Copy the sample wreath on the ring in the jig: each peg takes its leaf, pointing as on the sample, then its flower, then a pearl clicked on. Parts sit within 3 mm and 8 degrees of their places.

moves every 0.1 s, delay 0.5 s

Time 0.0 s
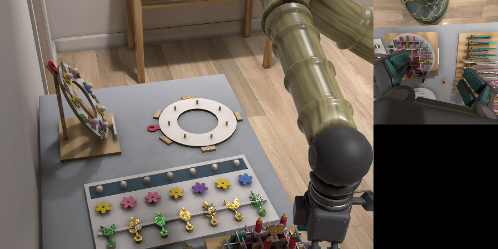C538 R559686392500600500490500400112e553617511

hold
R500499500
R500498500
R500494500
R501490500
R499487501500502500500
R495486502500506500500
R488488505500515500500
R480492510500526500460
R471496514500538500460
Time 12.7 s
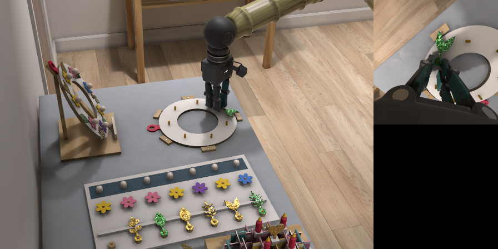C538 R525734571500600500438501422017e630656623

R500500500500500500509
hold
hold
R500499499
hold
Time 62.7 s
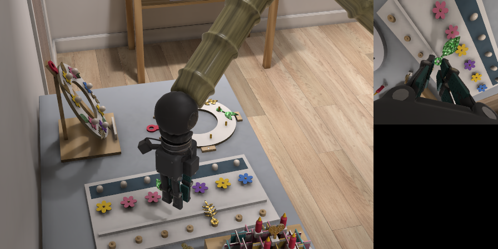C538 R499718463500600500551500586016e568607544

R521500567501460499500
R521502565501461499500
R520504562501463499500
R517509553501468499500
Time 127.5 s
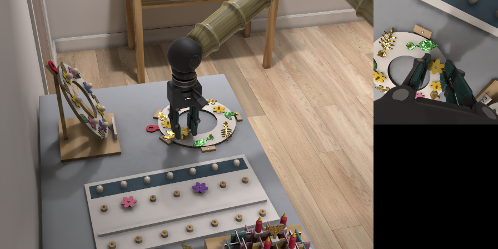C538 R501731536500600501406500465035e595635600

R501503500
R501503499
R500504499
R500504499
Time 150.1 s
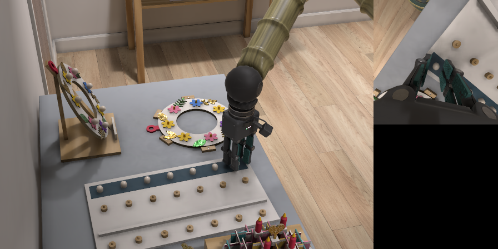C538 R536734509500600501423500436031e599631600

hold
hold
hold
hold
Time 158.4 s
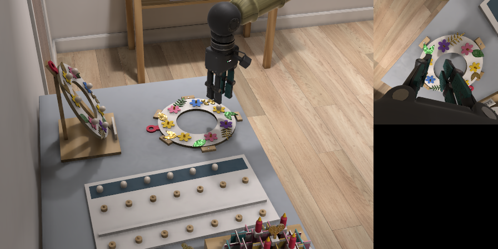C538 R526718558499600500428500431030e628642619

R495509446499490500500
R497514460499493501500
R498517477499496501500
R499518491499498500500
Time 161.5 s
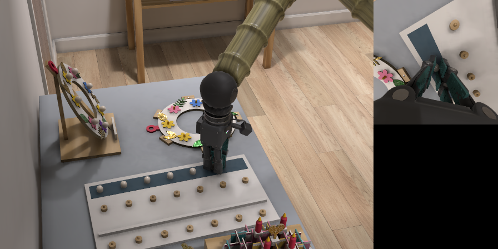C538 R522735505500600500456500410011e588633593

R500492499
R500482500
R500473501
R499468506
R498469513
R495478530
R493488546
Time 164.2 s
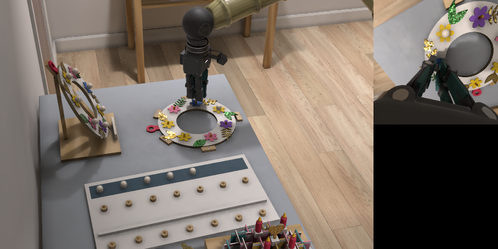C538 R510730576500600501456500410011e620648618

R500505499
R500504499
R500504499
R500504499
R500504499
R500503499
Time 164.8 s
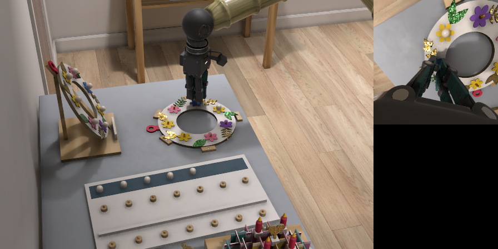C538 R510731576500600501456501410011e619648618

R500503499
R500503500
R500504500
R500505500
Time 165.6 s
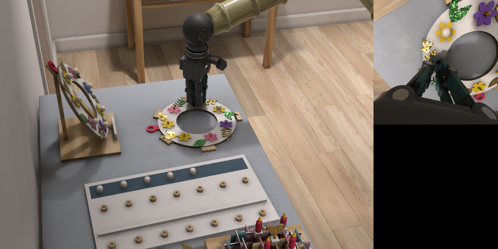C538 R510734576500600501456500410011e619649617

R500499499
hold
R500498499
hold
hold
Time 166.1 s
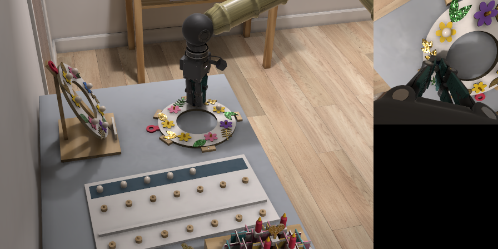C538 R510734576500600501456500410011e619649617

hold
R500499499500500500510
R500499499500500500508
hold
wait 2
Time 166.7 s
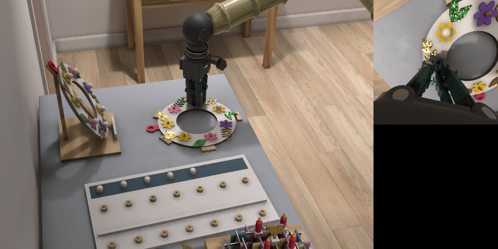C538 R510734576500600501456500410011e619649617

hold
R500497500
R500493500500500500511
R500485499
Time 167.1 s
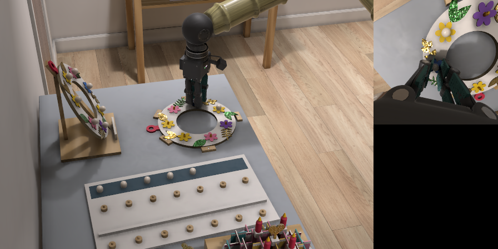C538 R510734576500600500456500410019e619649617

R500477498
R500471495
R500470490
R499477477500501500500
R498486462
R496493448500501500500
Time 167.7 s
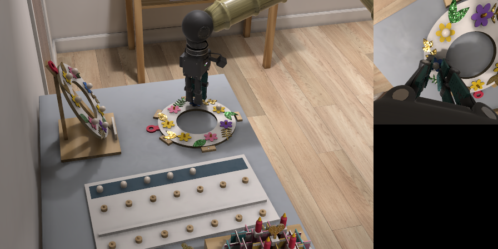C538 R510731576500600500456500410019e619648617

R496497438500502500500
R497499434500502500500
R497500432500502500500
R496501432
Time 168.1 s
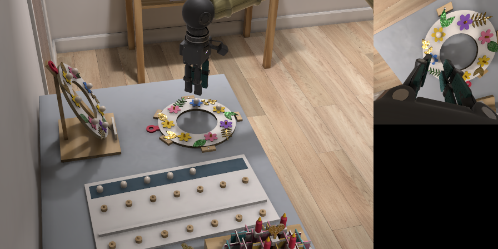C538 R510719571500600500456500410030e619643616

R496501432499502500500
R497503435
R497505439499501500500
R497510451499501500500
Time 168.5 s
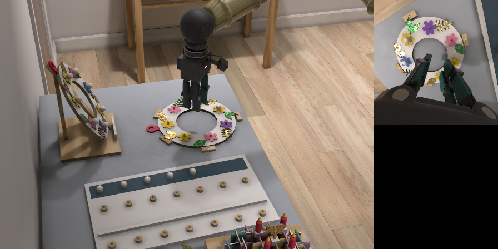C538 R509718546500600501454501411030e608636608

R497514464
R499517480499501501500
R500518491
R500515497
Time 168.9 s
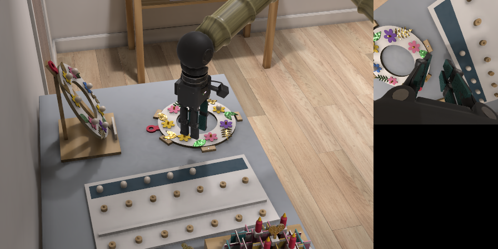C538 R508718518500600501451501413030e593629595

R500511499
R500507500
R501504501
hold
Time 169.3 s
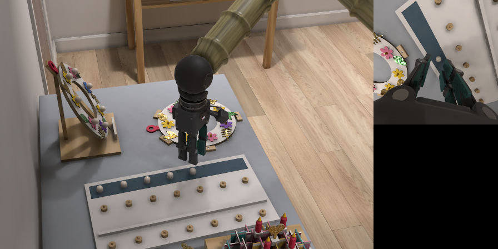C538 R507724501500600501450501413030e583628586

R500500500
hold
hold
hold
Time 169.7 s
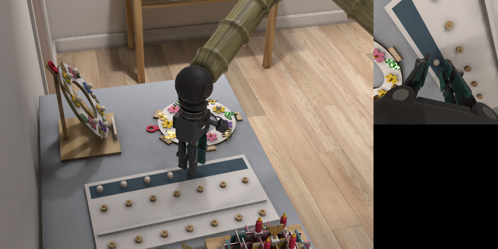C538 R507729501500600501450500414030e581630585

hold
hold
R500501500
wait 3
R501504498
R501508497
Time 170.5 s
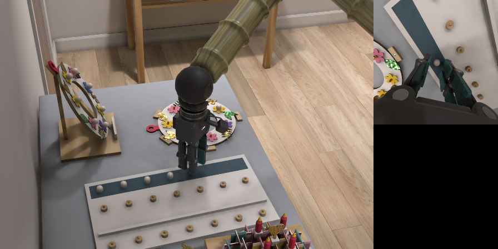C538 R507730501500600500450500414030e581630585

R501510498
R501509499
R501507499
R500505499
hold
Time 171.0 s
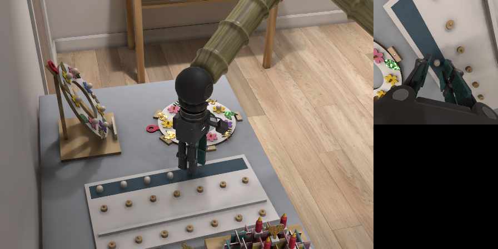C538 R507730501499600500450500414030e581630585

R500501500
R501500500500500500470
hold
hold
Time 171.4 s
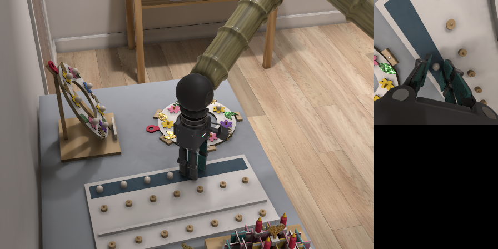C538 R508734500500600500450500414030e579632585

hold
hold
hold
R500497500
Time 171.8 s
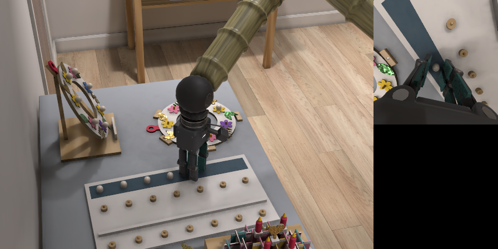C538 R508735500500600500450500414024e579632585

R500493500
R500483499
R499474500
R499468505
R498469512
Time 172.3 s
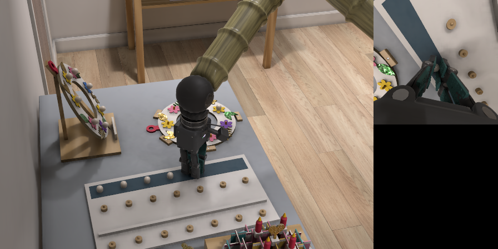C538 R508735500500600500450500414011e579632585

R495476527
R491486543
R488494557
R488498565
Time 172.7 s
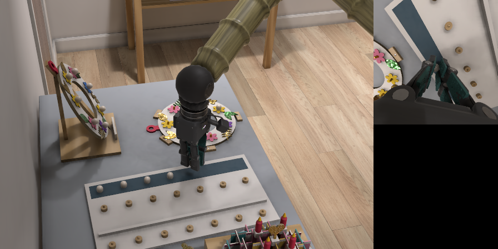C538 R507727501499600500450500414011e581629585

R487500568
R487500569
R487501568
R488504565
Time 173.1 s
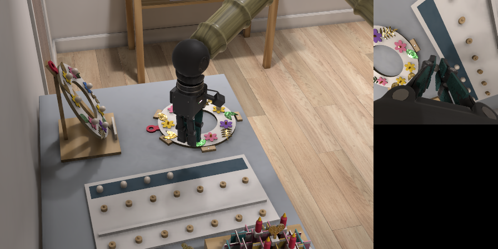C538 R504718515500600500450500413011e589628591

R490508555
R492513542502500500500
R495517526
R497519512501500500500
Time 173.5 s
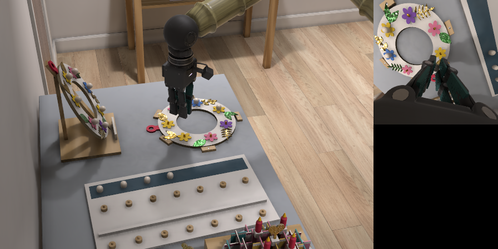C538 R498718544500600499450499413011e599634602

R499517503
R500513500
R500508499
R500503499
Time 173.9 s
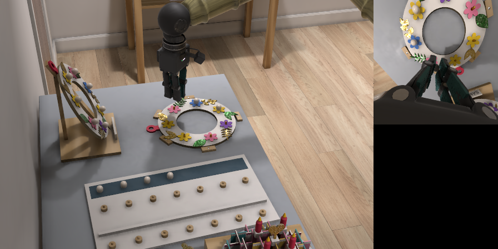C538 R494722566500600500450500413011e604640607

R500501499
hold
hold
hold
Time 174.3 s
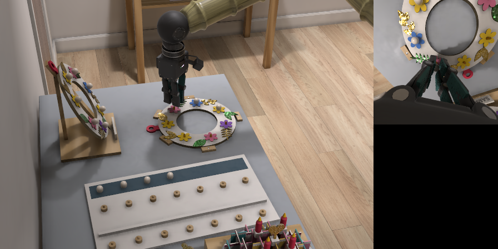C538 R493729568500600500450500414011e603643608

hold
R500499499
hold
R500499499
hold
R500499499
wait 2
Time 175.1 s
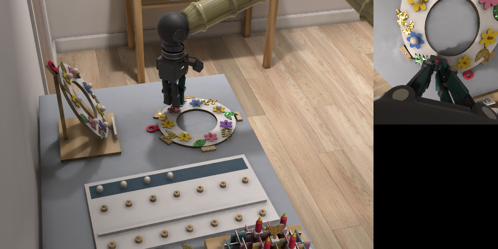C538 R493730568500600500450500414011e602643608

R500501499
R500503499
R501504499
R501504499
R500504500
R500504500
R500504499
R501504499
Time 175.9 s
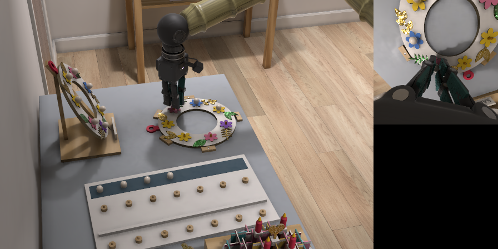C538 R493730567500600500450500414011e602644608

R500503499
R500503499
R500503499
R501503499
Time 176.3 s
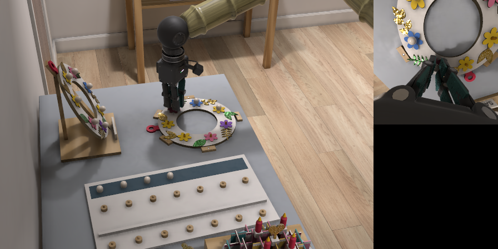C538 R493732567500600500450500414011e602644608

hold
hold
R500501500
R500500500
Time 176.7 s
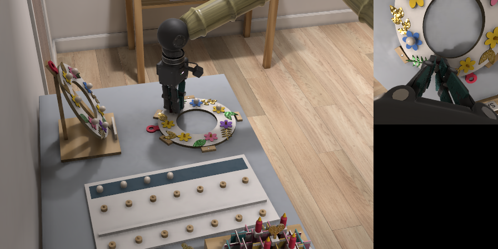C538 R493734567500600501450500414011e602645608

R500498499
hold
R500498499
hold
hold
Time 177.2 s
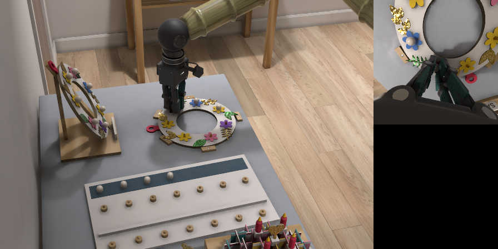C538 R493734567500600500450500414011e602645608

hold
R501501500
R501503500
R500505499
R500505499
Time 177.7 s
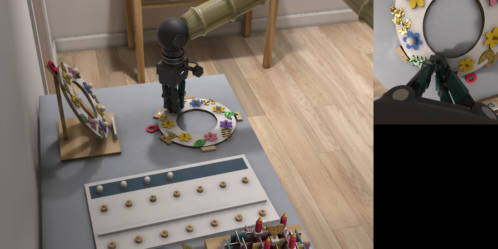C538 R493733567500600500450500414011e602645608

hold
hold
R500503500
R500501500
R500499500
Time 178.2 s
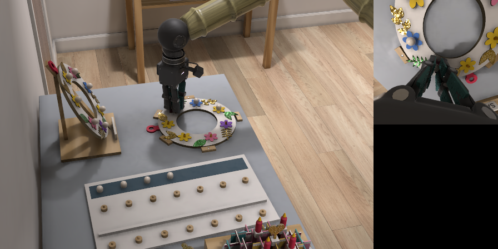C538 R493734567500600501450500414011e602645608

R500498500
R500497499
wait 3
R501502500
R501504500
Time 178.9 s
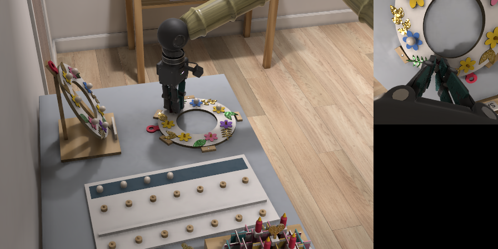C538 R493734568500600500450500414011e602645608

R500504499
R500505499
R500506499
R500508500
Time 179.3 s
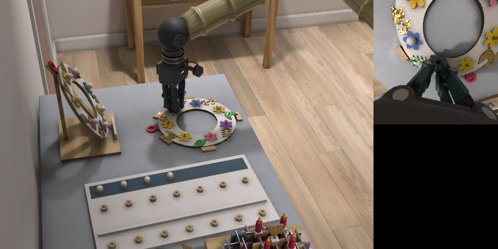C538 R493733567500600500450500414011e602645608

hold
hold
R500504500
R500501500
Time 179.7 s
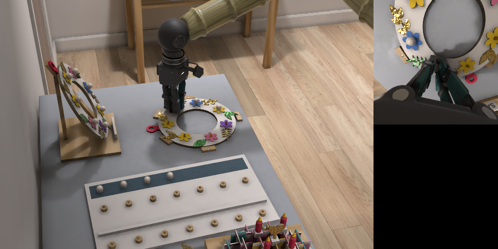C538 R493734567500600501450500414011e602645608

R500499500
R500497499
hold
R500497499
hold
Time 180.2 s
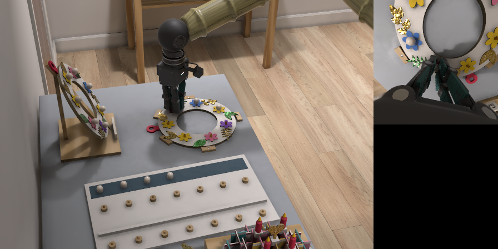C538 R493734567500600501450500414011e602645608

hold
R501499499500500500510
R501499499500500500508
hold
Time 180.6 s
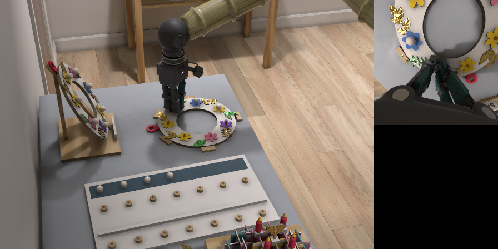C538 R493734567500600501450500414011e602645608

hold
hold
hold
R500497499
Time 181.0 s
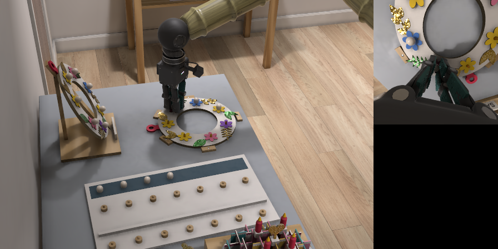C538 R493734567499600501450500413016e602645608

R500492499500500500511
R500483500
R500474499
R499470493
R499471485
R499479470
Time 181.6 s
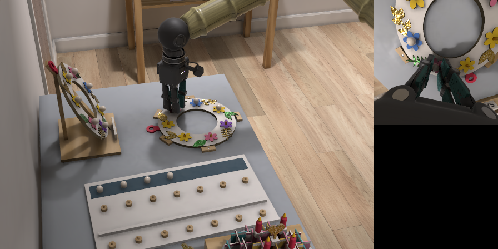C538 R494733567500600501450500414019e602644608

R499488454
R499496440
R499499432
R499500429
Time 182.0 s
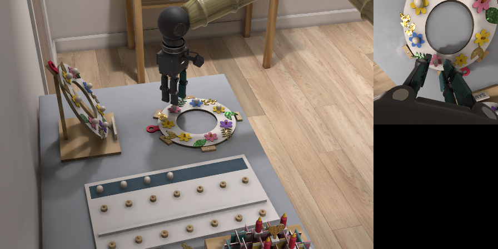C538 R493724566499600500450500413030e603641608

R499500429
R499501429
R499503431
R499508441499500500500
